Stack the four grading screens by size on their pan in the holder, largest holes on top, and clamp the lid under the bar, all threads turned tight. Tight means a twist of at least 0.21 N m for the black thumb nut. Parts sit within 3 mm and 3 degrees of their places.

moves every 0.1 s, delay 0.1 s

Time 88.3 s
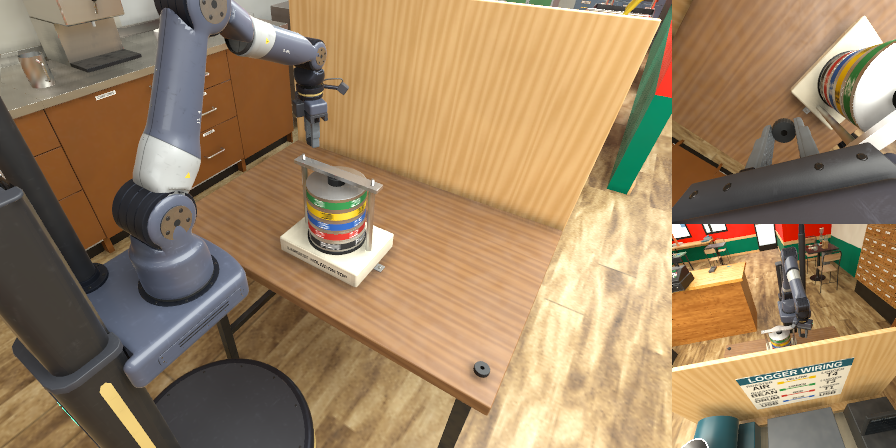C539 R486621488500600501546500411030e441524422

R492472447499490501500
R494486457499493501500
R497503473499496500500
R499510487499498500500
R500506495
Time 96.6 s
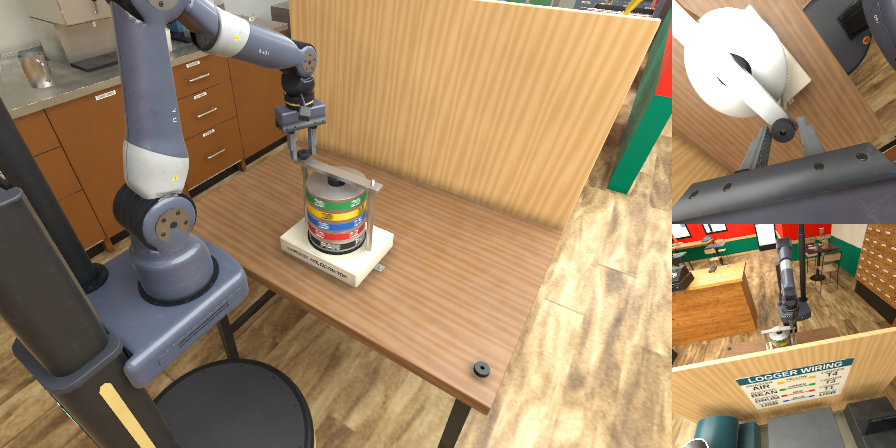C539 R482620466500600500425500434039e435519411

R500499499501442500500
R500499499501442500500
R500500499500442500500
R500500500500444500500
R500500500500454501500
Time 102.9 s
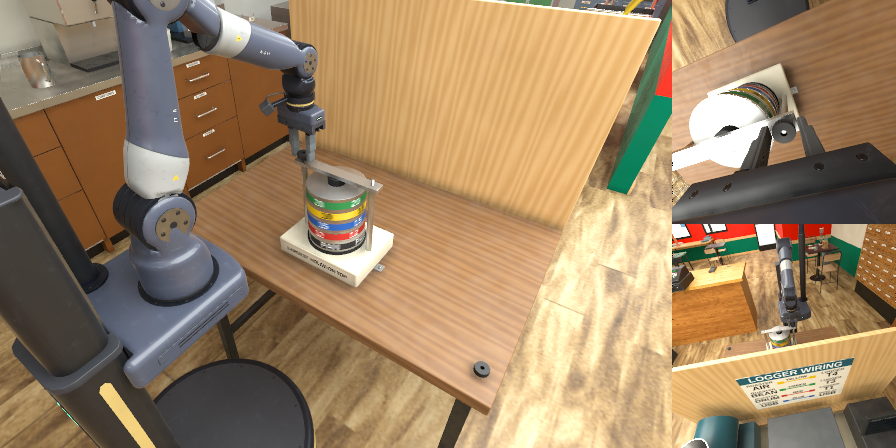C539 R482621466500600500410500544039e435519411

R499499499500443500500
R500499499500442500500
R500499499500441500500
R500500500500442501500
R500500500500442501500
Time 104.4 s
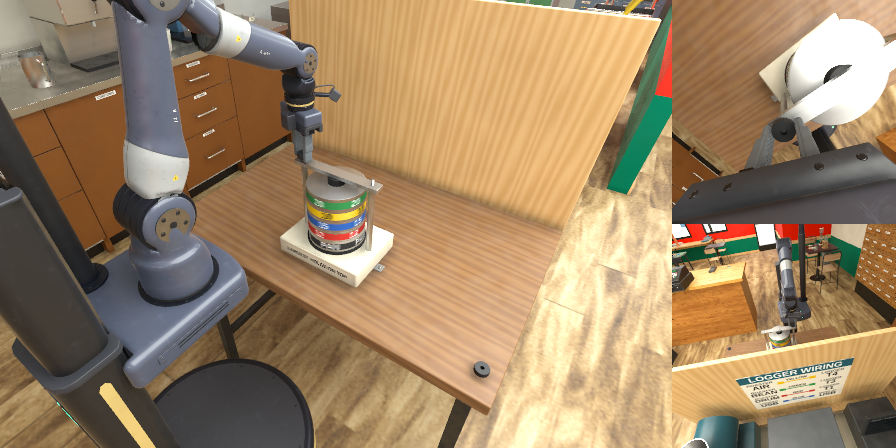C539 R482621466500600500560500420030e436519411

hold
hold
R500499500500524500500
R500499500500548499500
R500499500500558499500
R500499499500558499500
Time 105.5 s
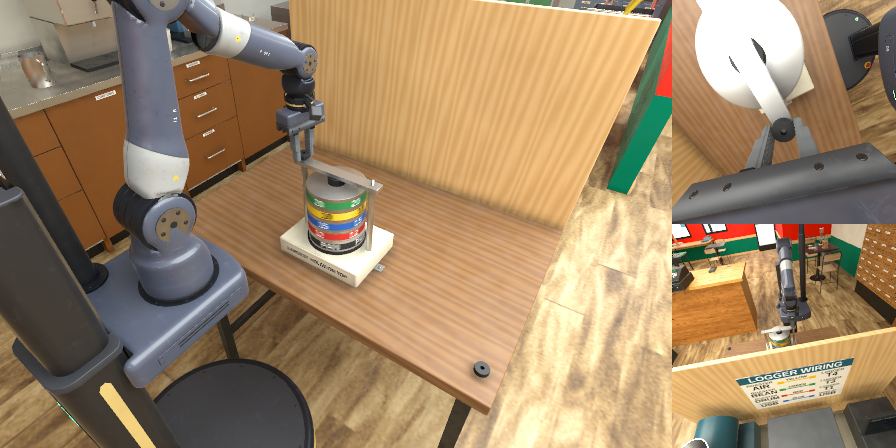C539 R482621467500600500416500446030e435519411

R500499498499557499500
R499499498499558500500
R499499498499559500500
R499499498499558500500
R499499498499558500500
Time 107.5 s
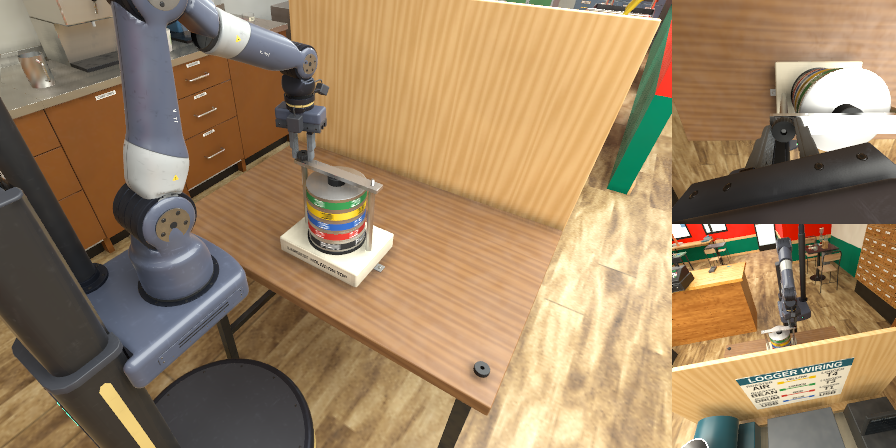C539 R482621466500600500591500459035e435519410

R500500500500506500500
hold
hold
hold
R500499499500476501500
R500499499500452501500
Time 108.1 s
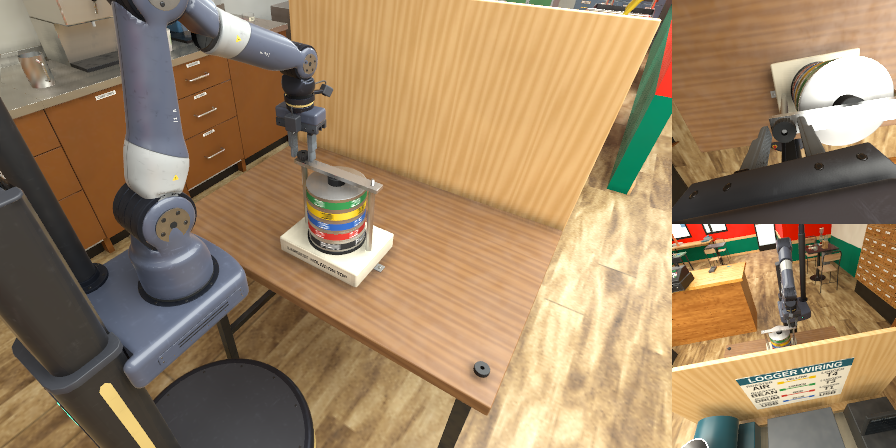C539 R482621466500600500590500457039e436519411

R500500499500443500500
R499500499500441500500
R499499500500442501500
R500499500501442501500
R501500499501442500500
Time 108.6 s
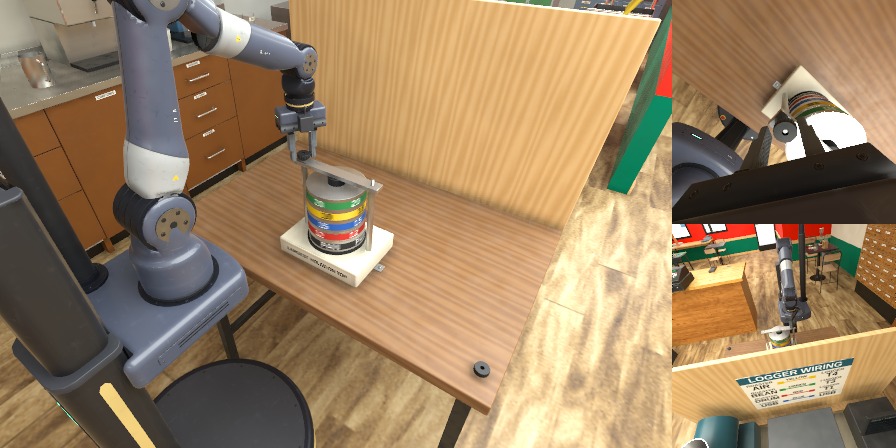C539 R482621466500600500582501558039e436519411

R500500499500442500500
R500500499500442500500
R500500499500441501500
R500499499500442501500
R500499500500442500500
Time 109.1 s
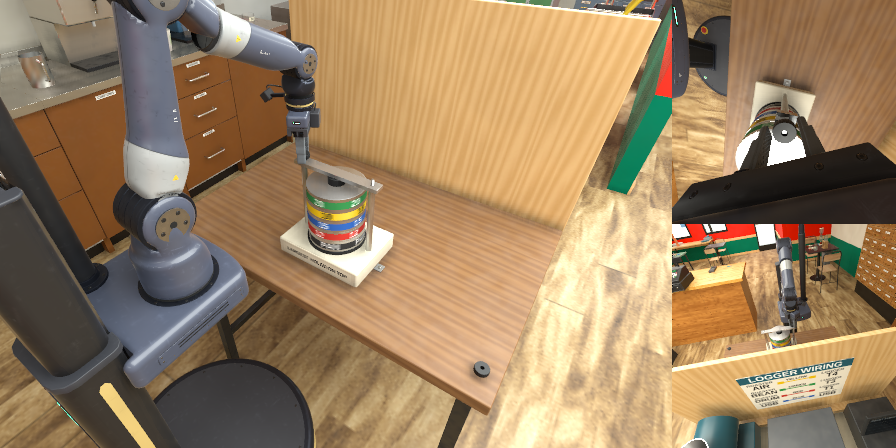C539 R482621466500600500487500599039e436519411

R500500500500442500500
R500500499500442501500
R500500499500442501500
R500500499501443500500
R500499500501443500500
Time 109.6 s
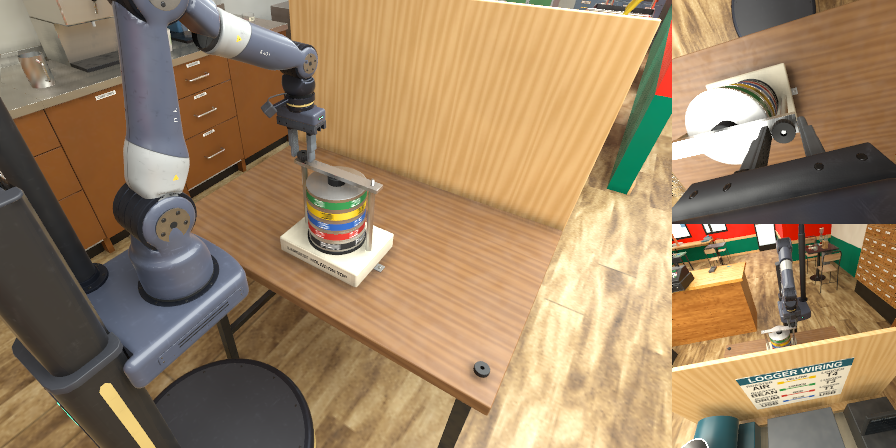C539 R482621466500600500406500535039e435519411

R500499499500442500500
R500500499500442500500
R500500499500442500500
R500499500500442500500
R500499500500443500500
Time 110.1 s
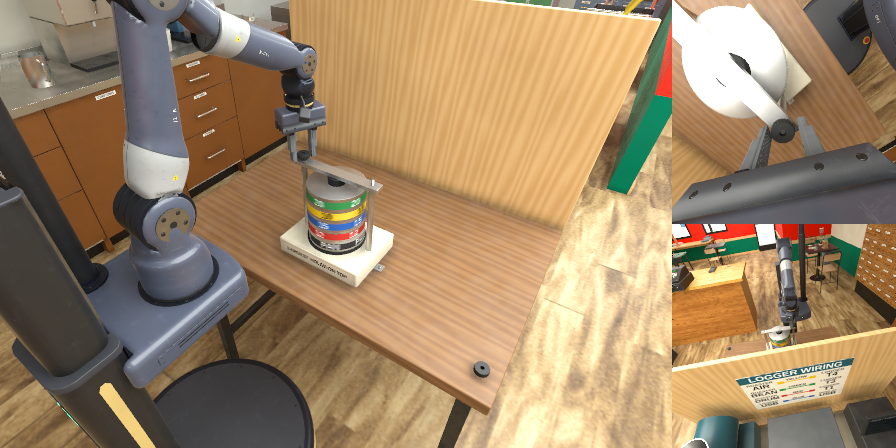C539 R482621466501600500433500426039e435519411

R500500499500442501500
R500500499500442501500
R500500500500442500500
R500499500501444500500
R500499499501455500500
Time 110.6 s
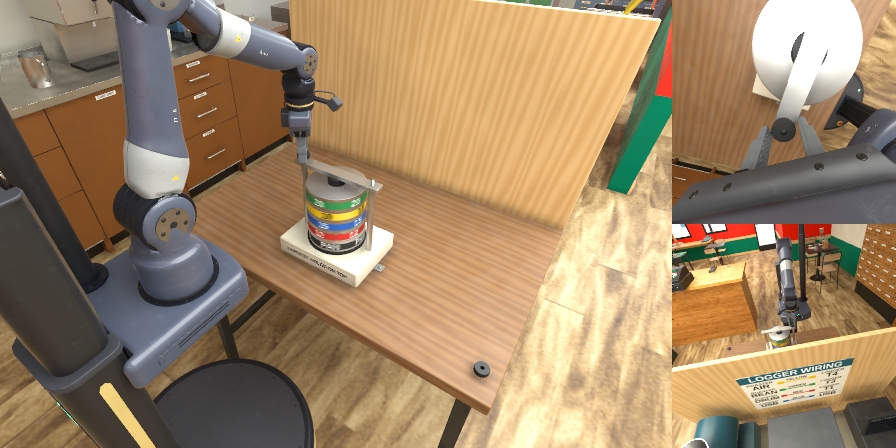C539 R482621466500600500533500405039e435519411

R500500499500468500461
R500500499500482500500
hold
hold
hold
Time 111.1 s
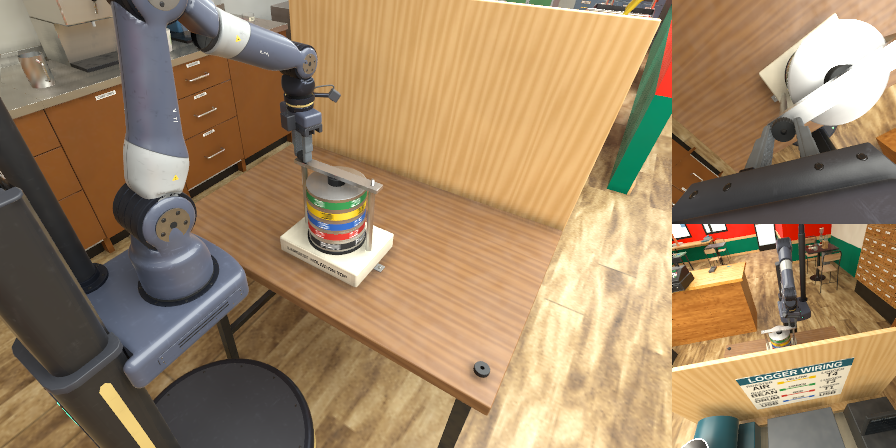C539 R482621466500600500560500420030e435519411

hold
R500500500500524500500
R500500500500548500500
R500500500500557500500
R500500500500558500500
R500500499500558499500
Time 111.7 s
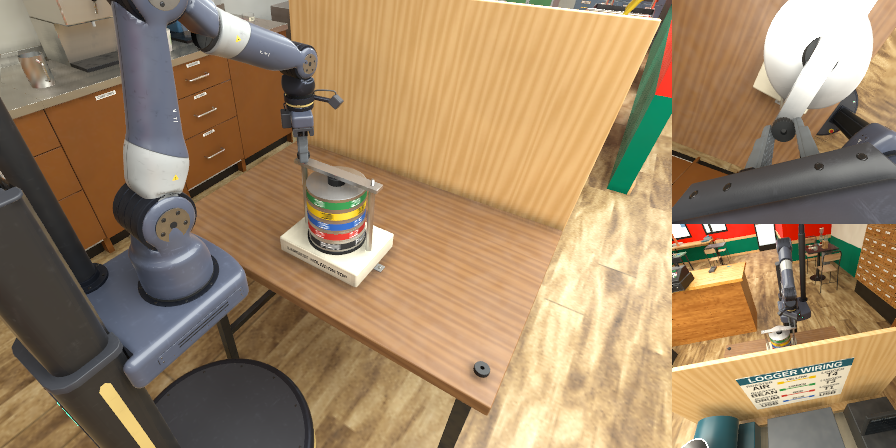C539 R482621466500600500498500400030e435519411

R500500499500558499500
R500500499500557500500
R500500498500558500500
R500500498499558500500
R500500498499558500500
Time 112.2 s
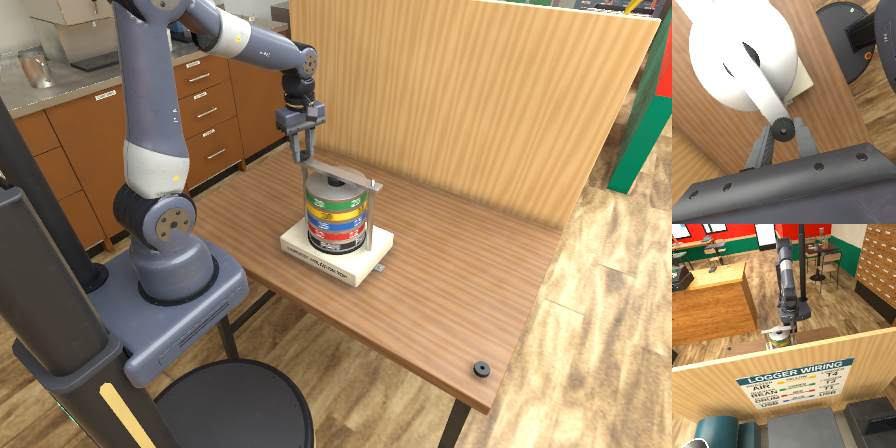C539 R482621467500600500406500466030e436519411

R500500498499558500500
R499500498499558500500
R499500498499558500500
R499500498499558500500
R498500498499558500500
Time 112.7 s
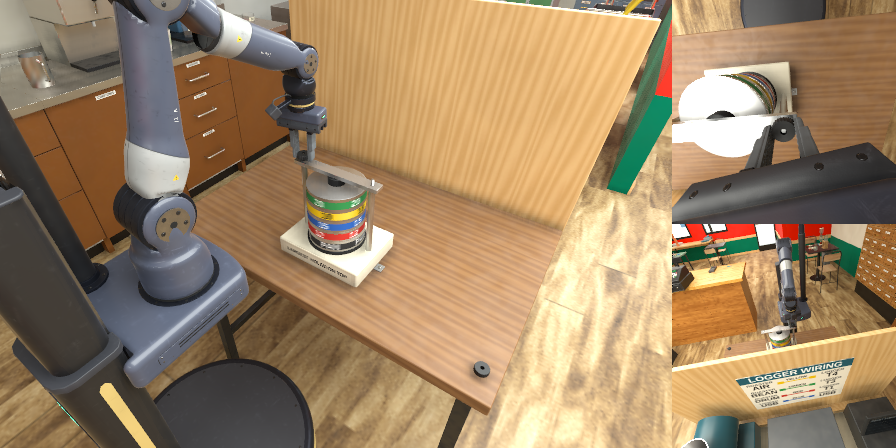C539 R483621467500600501419500559030e436519411

R498500498499557500500
R498500498499557500500
R498500498499558500500
R498500499499558500500
R498500499499558500500
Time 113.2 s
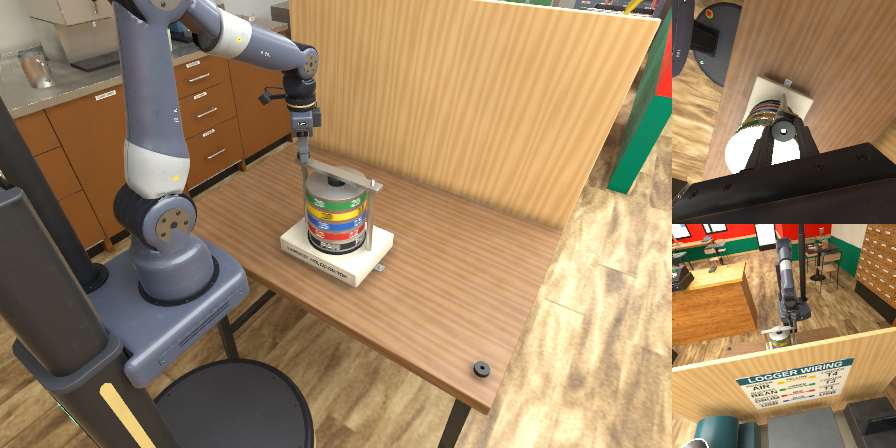C539 R483621466500600501524499597030e436519411

R498500499499557500500
R498500500499558501500
R498500500499558501500
R498500500499558501500
R498500500500558501500
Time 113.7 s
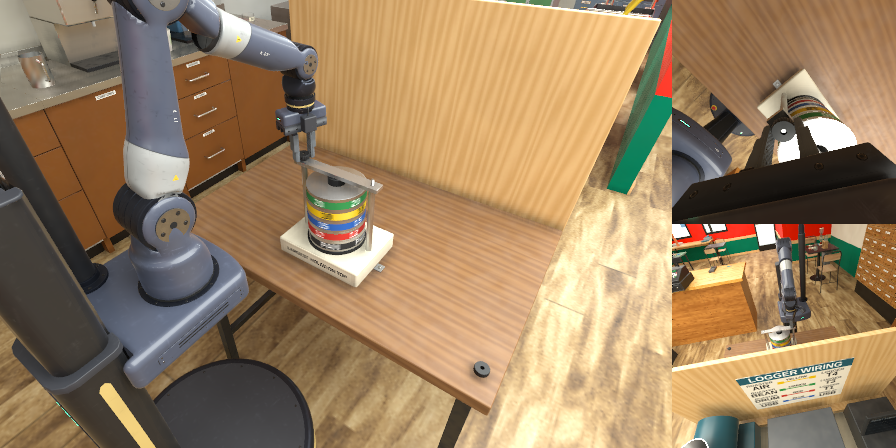C539 R482621466500600500597500525030e436519411

R498500500500556500500
R499500500500546500500
R499500500500533500515
R499500500500517500509
R500500500500506500500
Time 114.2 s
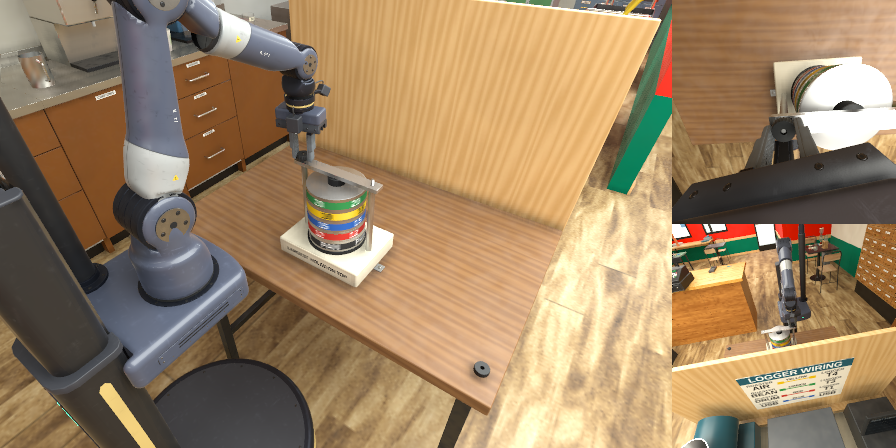C539 R482621466500600500590500456037e435519411

R500499500
hold
hold
hold
R500500499500477500500
R500500499500454501500
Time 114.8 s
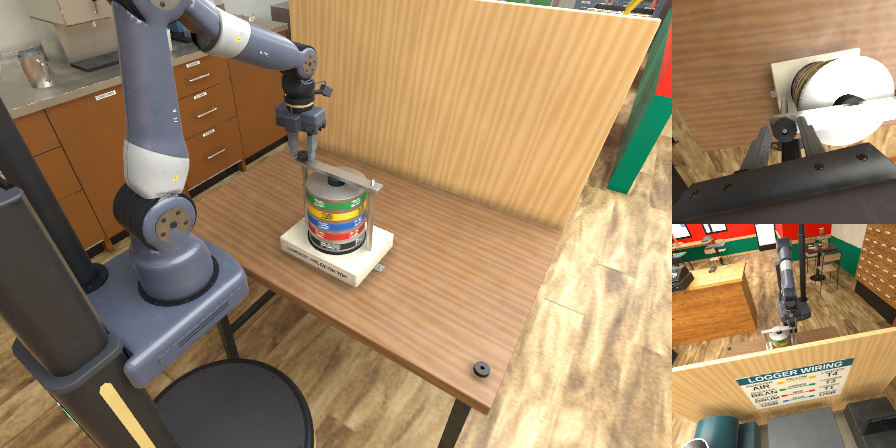C539 R482621466500600500594500466039e435519411

R500500499500445501500
R500500500500444500500
R500500499501444500500
R500499499501444501500
R500499499500444501500
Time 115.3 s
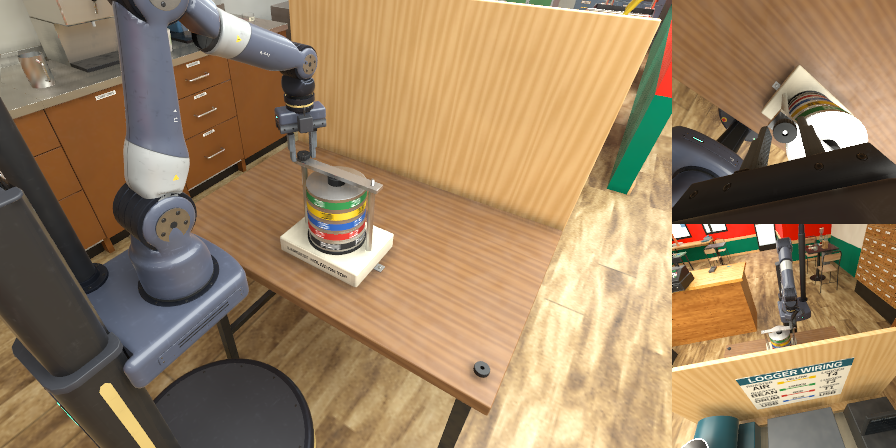C539 R482621466500600500583500555039e436519411

R500500500500444500500
R500500500500444500500
R500500499500445500500
R500500499500444500500
R500499499500444501500
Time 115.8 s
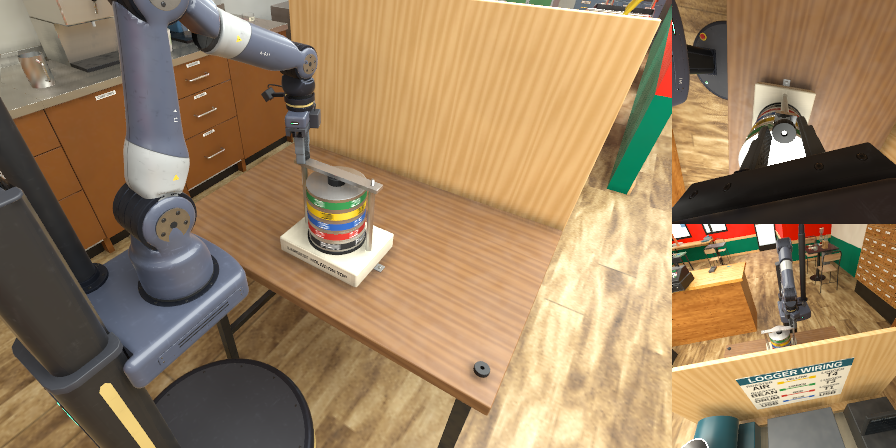C539 R482621466500600500494500600039e436519411

R500499499500444501500
R500500499500445500500
R500500499500444500500
R500499500500446501500
R501499500500456501500
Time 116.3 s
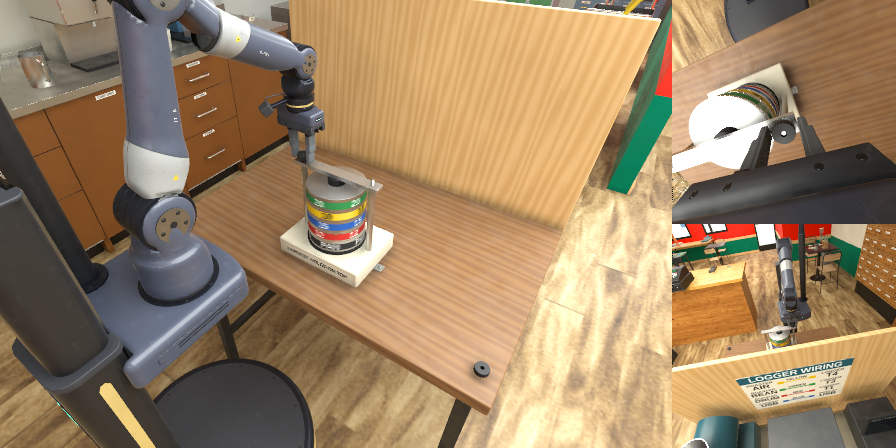C539 R482621466500600499411501545039e436519411

R500500499500468500461
R500500499500483500500
R500500499500495500500
hold
hold
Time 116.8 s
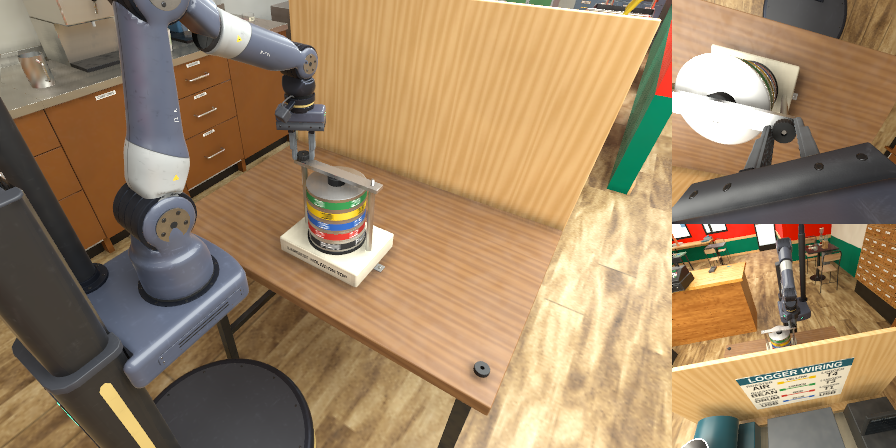C539 R482621466500600499400500508031e436519411

hold
R499500500500520500500
R499500500500541500500
R499500500500550500500
R499500500500550499500
R499500500500550499500
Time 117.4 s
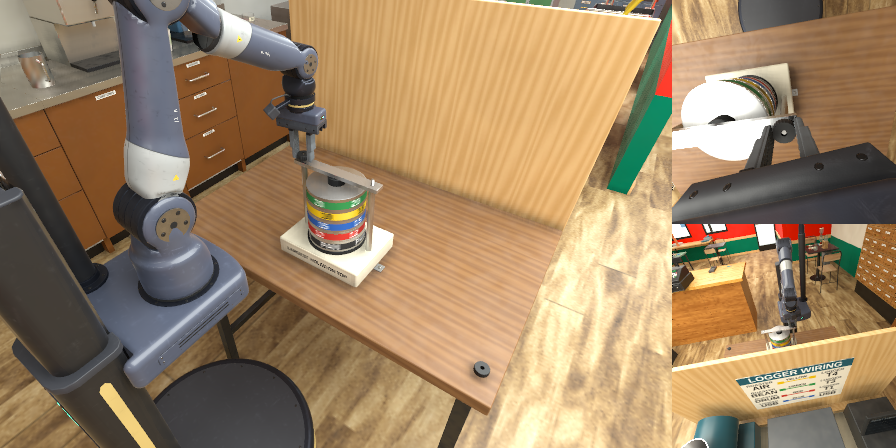C539 R482621466500600500420500560031e436519411

R500500500500551499500
R500500499500551499500
R500500499499550499500
R500500499499549499500
R500500499499549499500
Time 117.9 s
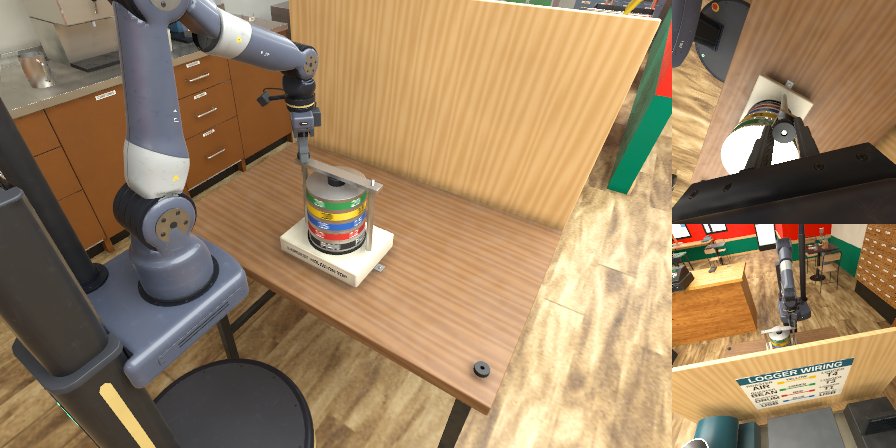C539 R482621466500600500501500600031e436519411

R500500499499546500500
R500500499499543500500
R499500499499539500500
R499500499499535500500
R499500499499529500500
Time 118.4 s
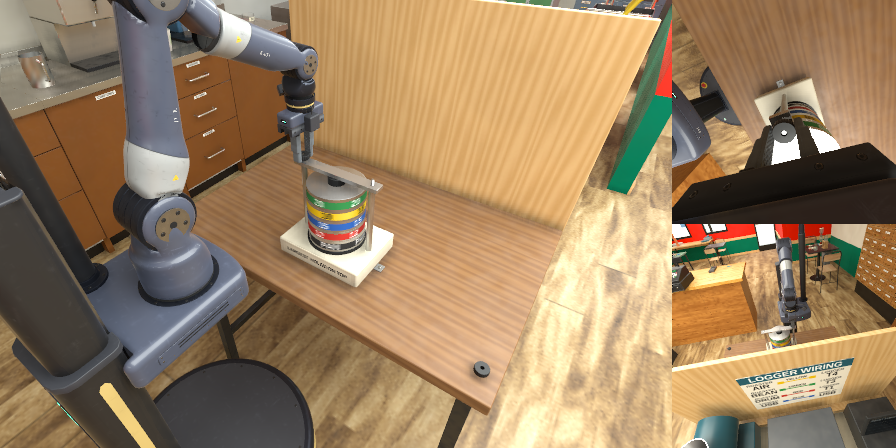C539 R482621466500600501572500569031e436519411

R499500498499523500500
R499500498499514500500
hold
hold
R499500499500505501500
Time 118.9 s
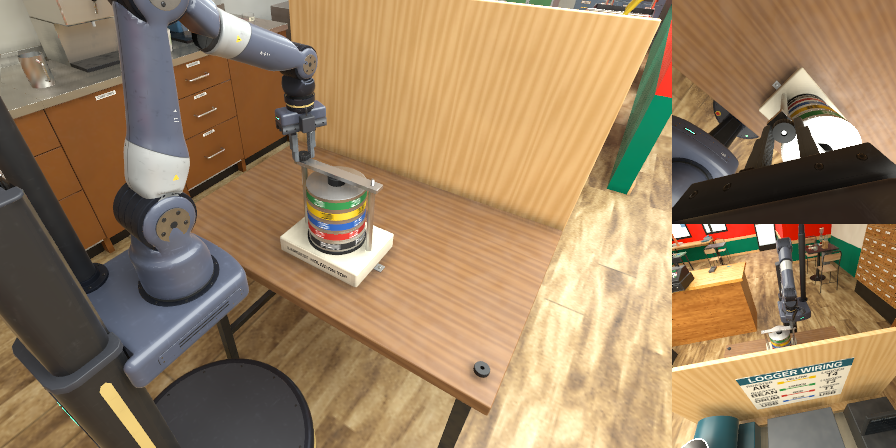C539 R482621466500600500588500547030e436519411

R499500499500510501500
R499500498500514500500
R499500498500515500500
R499500498500511501500
hold
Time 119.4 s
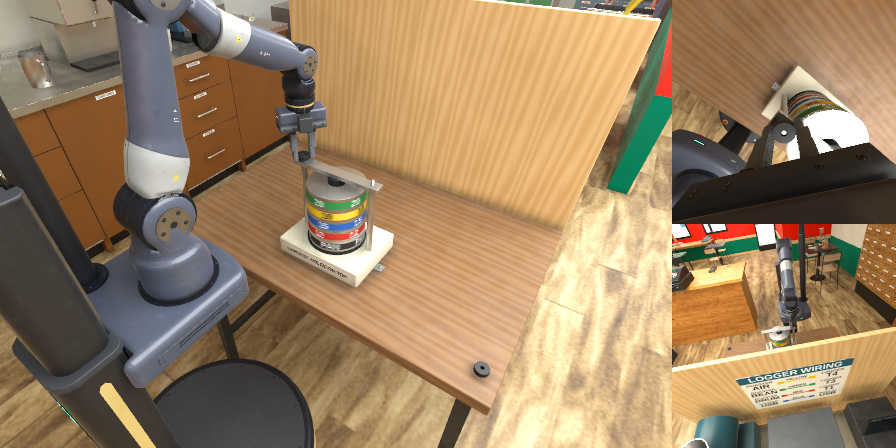C539 R482621466500600501596500529030e436519411

hold
R500499499500500500500
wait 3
R500499499500500500514
hold
hold
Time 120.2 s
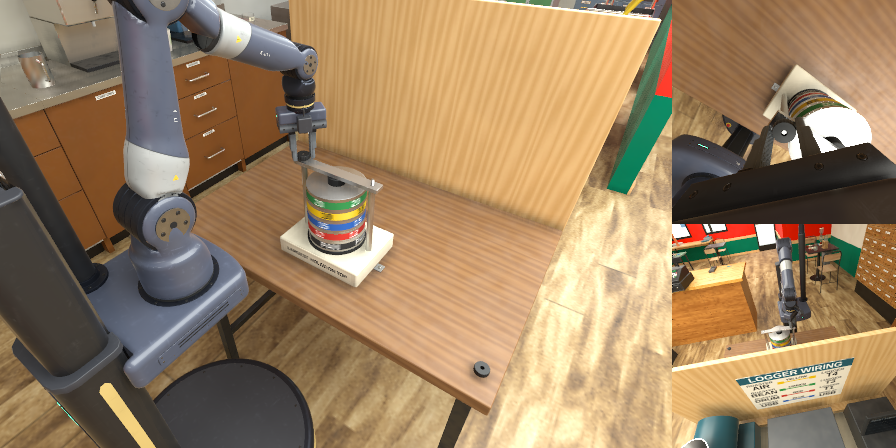C539 R482621466500600501596500528042e436519411

hold
R500499500500500500504
R500488499
R500475498499499500500
R507469490500495500500
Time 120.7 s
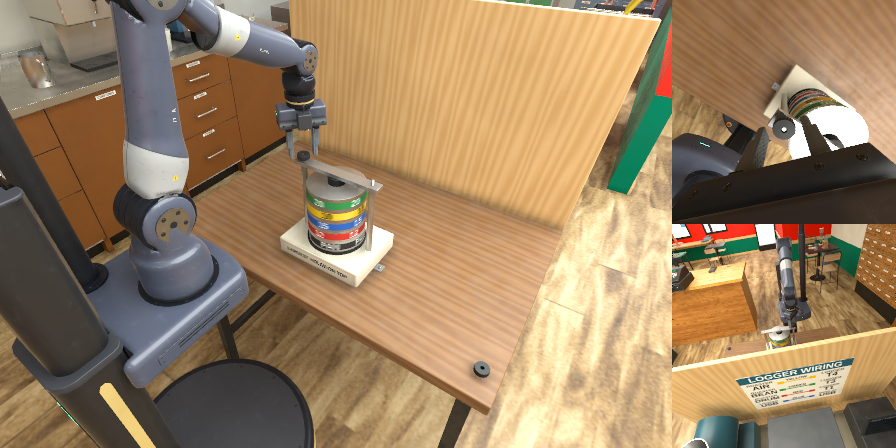C539 R482616466500600500596500529048e434519409

R516471481500491501500
R528479468500486501500
R537490458500482500500
R541501453500480500500
R541508451500478500500
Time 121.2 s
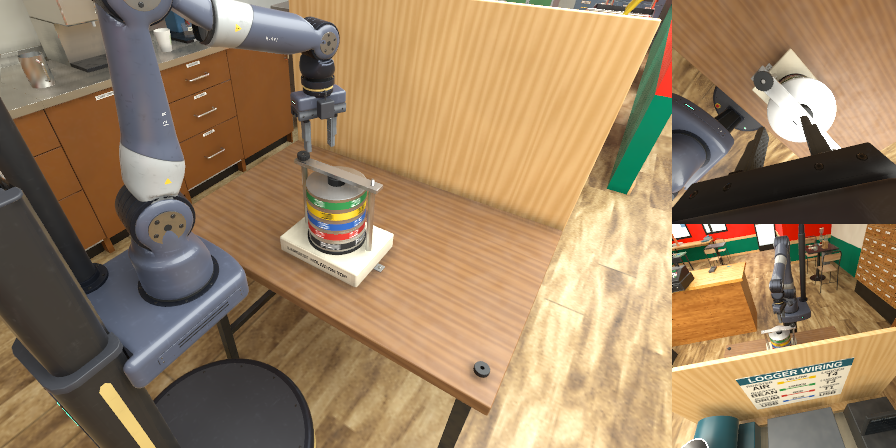C539 R498607448499600501584500554048e434518403

R541513451500476500500
R541515452499474499500
R541518453499473499500
R540520453500472500500
R540522454500472500500
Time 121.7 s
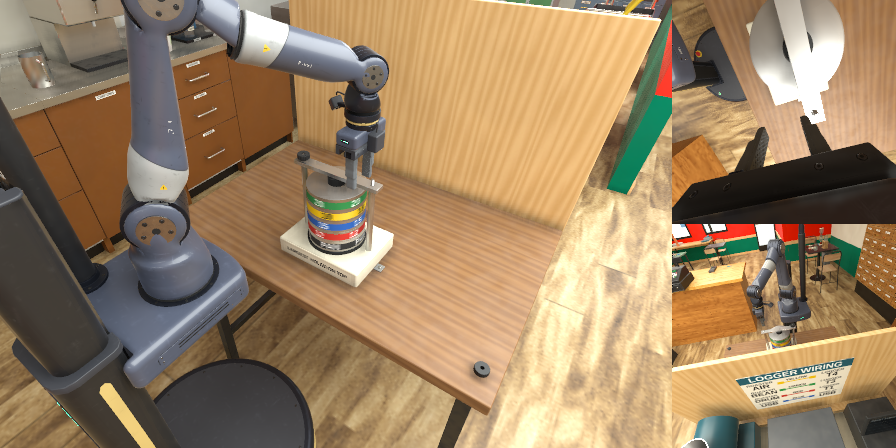C539 R522617420499600501545500589048e448521401

R540524454500471499500
R539526455499471499500
R538526455499471499500
R539528456500471499500
R539529456500471499500
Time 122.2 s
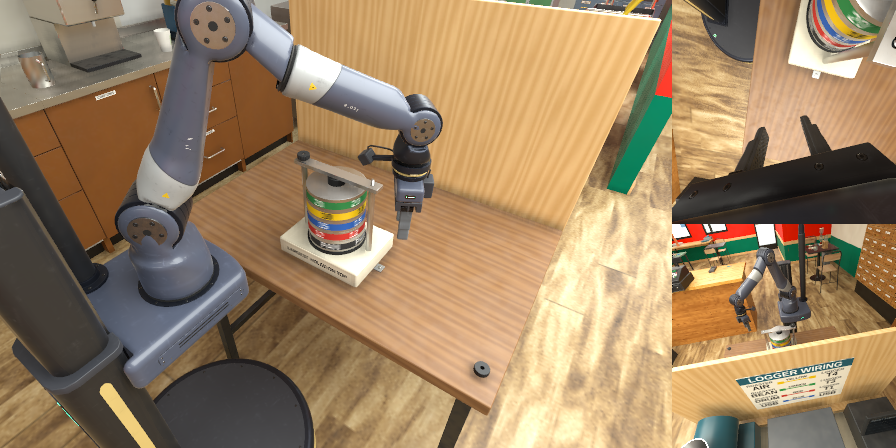C539 R541629399500600500498500600048e468530395

R537531457500472500500
R536532458500472500500
R536535458500473499500
R535536460500474499500
R534538461499476499500
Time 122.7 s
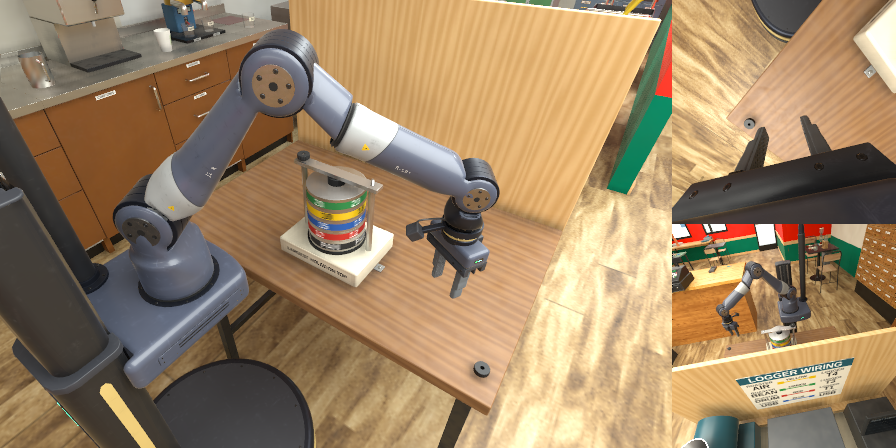C539 R561646376499600501449499586048e488547384

R533540463499477499500
R530545466500478499500
R526548470500481499500
R518544479500485499500
R510536489500489499500
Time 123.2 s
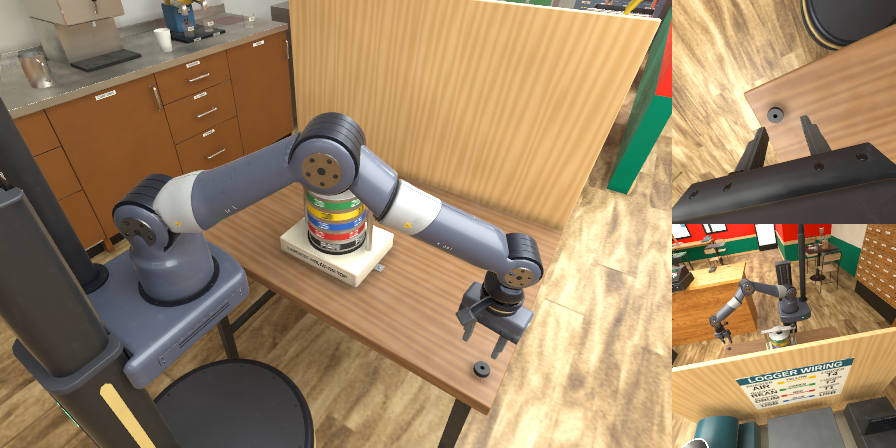C539 R576669359499600500422499562048e502572374

R504522496
R501508500499498499500
hold
hold
hold
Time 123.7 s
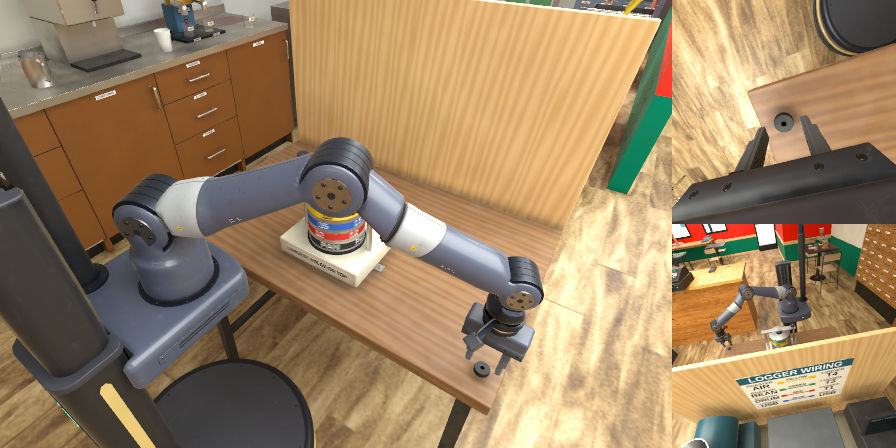C539 R577675358500600500418500558048e504577374

hold
hold
R498499501
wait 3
R501508501
R502516501
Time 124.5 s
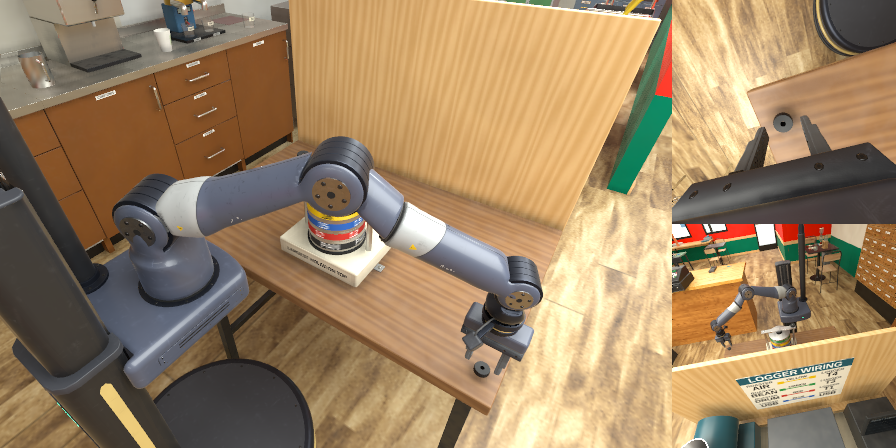C539 R577676358500600500418500558048e504578374

R501520501
R500517500
R499510500
hold
hold
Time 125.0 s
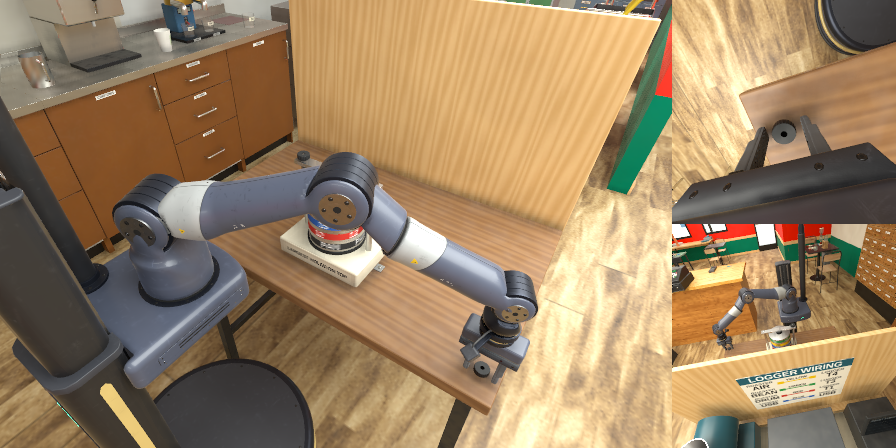C539 R577684358500600500418500558048e506583373

hold
R499499501500500500460
R499499501500500500460
R500499500500500500460
R499499500500500500465
hold
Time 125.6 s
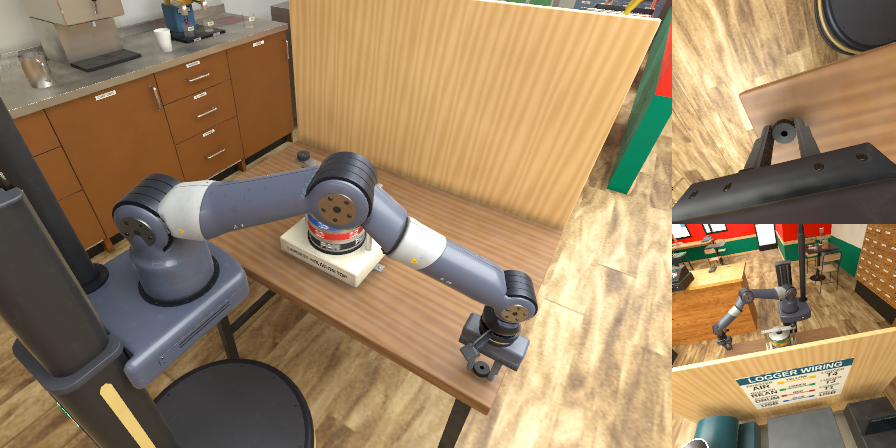C539 R578684358500600500418500558031e506583373

hold
R499496501
R498483502500497500500
R496467506500492500500
R489453517500483500500
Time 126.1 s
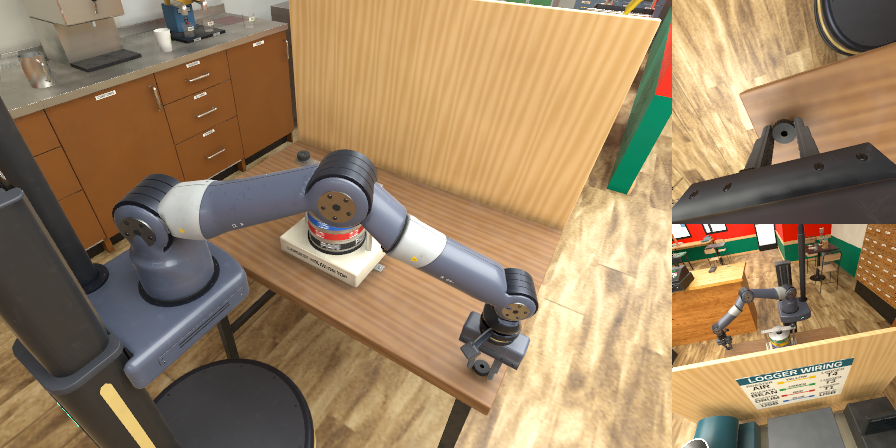C539 R577679359500600500416500555031e504577374

R480447528500474500500
R475446536500467500500
R472450539501464501500
R471452543501461501500
R470454544500459501500
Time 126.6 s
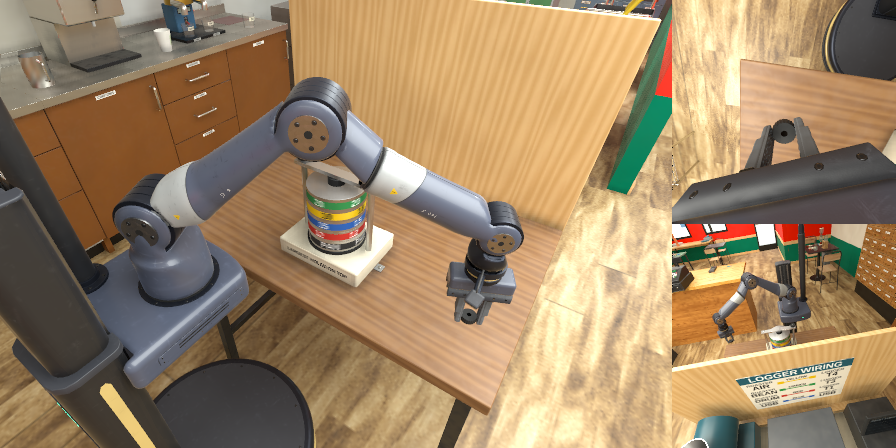C539 R566652375500600500400500504031e490550385

R469456545500456500500
R468457546501455501500
R468459546501456501500
R468461547500456501500
R467462548500457500500
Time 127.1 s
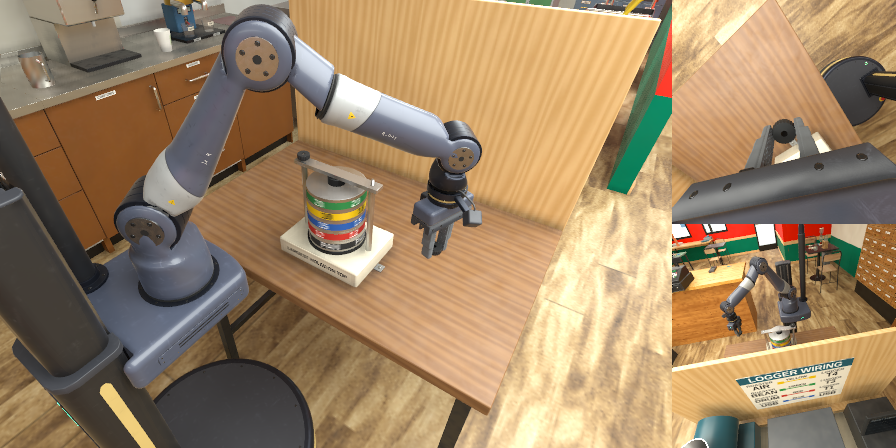C539 R549630400500600500429500430031e471532396

R466464549501459500500
R465467550501461501500
R466470550500464501500
R467479549500469501500
R470489545501474501500
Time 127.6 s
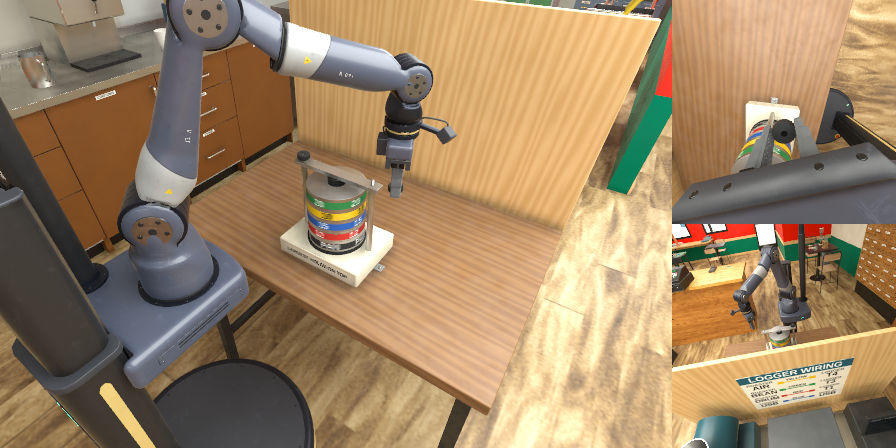C539 R529611429500600499498499400031e454524404

R479504530501482501500
R489514515500490500500
R496512506500495500500
hold
hold
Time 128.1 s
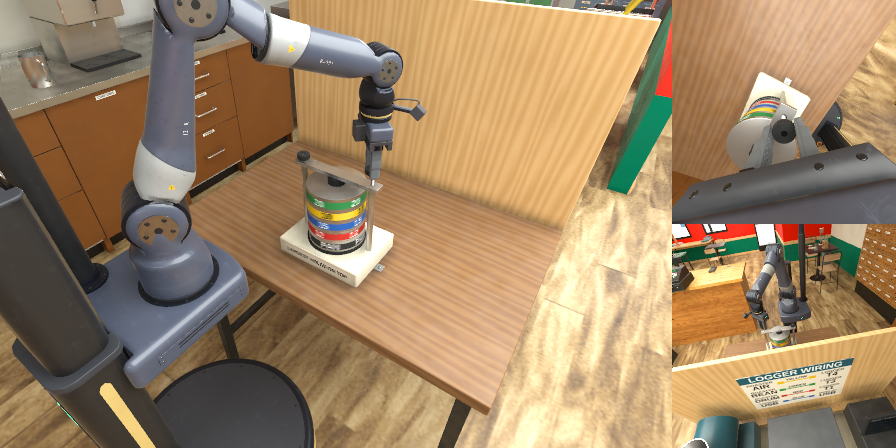C539 R523615438500600500517500402031e452523406

hold
hold
hold
R501500499
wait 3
R500501499
R500503499
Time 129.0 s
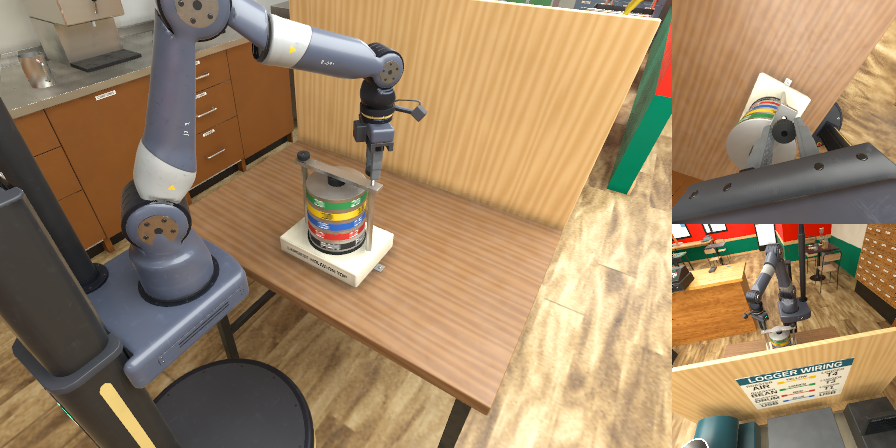C539 R523615438500600500517500401031e453523407

R500505499
R499505500
R499506500
R500506500
R500505499
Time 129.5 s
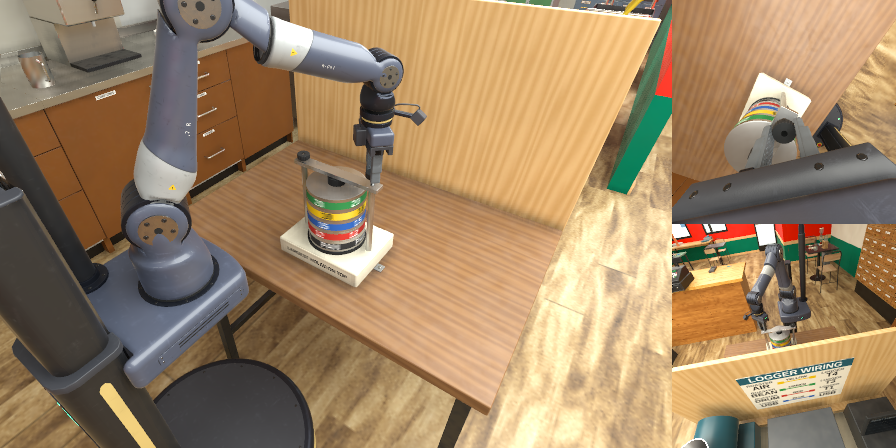C539 R523618438500600500517500401031e453524407

R500507499
R500510499
R500500500
hold
hold
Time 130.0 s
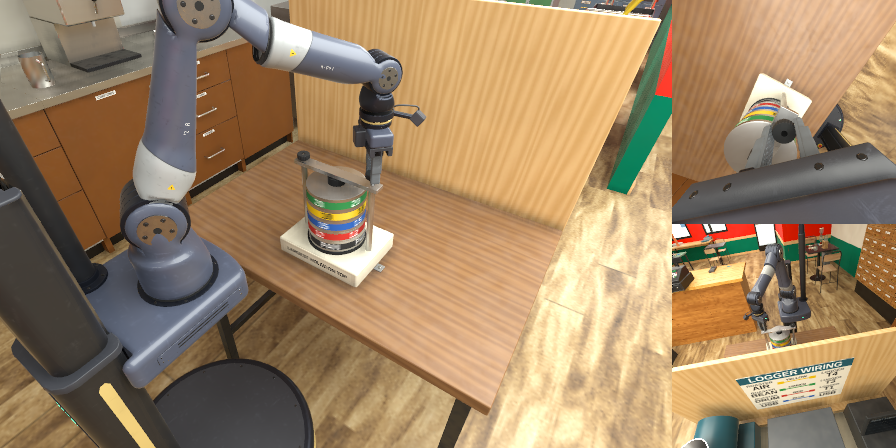C539 R523617438500600500517500401031e453524407

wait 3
R499500499
R499501499
R499502499
R499503499
hold
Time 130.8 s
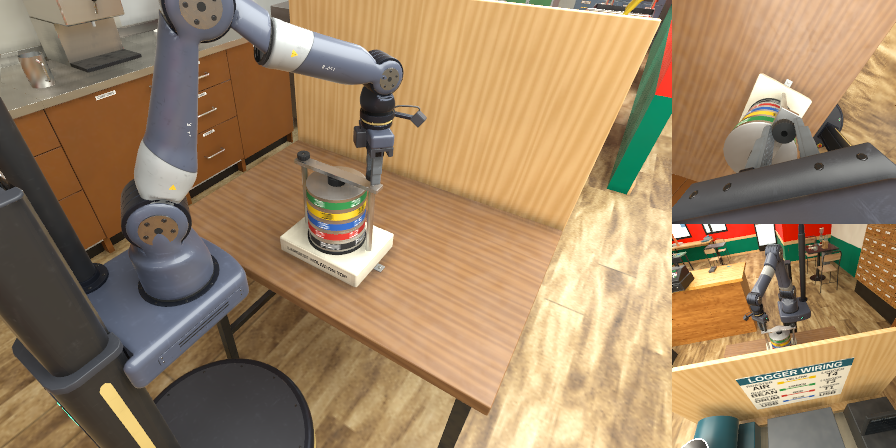C539 R524618438500600500517500401031e454524407

hold
R499501499
R499502499
R499503499
R499502499
R499501499
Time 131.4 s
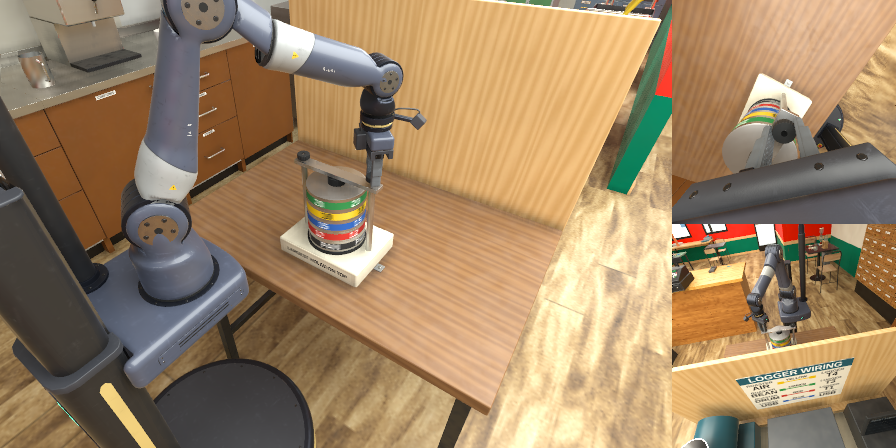C539 R524620438500600500517500401031e454524407

R499501499
R499502499
R499503499
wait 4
R499502499
hold
R499502498
R499503498
R498503498
R497503499
hold
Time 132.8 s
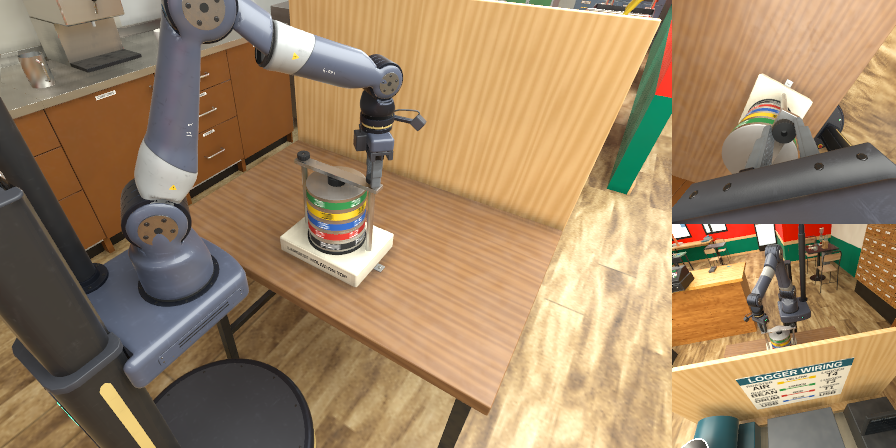C539 R524620438500600500517500401031e454524407

R498502500
hold
R498503500
R498503501
R500503501
R500503500
hold
R501502500
R501503499
hold
R501502498
